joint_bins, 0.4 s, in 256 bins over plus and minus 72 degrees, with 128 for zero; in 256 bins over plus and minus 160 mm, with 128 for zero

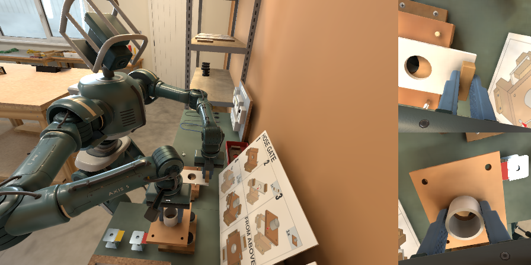R joints 84 70 -77 112 91 -97 -59, 414 -328 121, 1 1 -100, -98 -19 -1, 43. L joints 88 -6 -91 64 88 -92 -9, 475 -83 68, -1 8 -100, 98 19 0, 15. Torso joints 343. Base. Camera 543 -616 606, -18 83 -53, 97 25 6

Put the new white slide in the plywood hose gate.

128 128 128 128 128 128 128 76 126 132 130 133 127 133 130 0 128 128 128 128
